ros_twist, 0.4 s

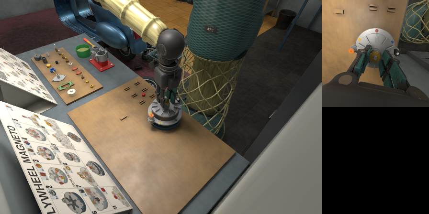R 638 -10 129, 0 0 -100, -85 52 0, 32. Base. Camera 1115 207 655, -60 -30 -74, -48 88 3

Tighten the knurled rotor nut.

twist: {linear: {x: -0.002, y: -0.001, z: 0.001}, angular: {x: 0.00, y: 0.00, z: 0.11}}
gripper: {position: 0.000}
cmd_vel: {linear: {x: 0.000, y: 0.000}, angular: {z: 0.000}}
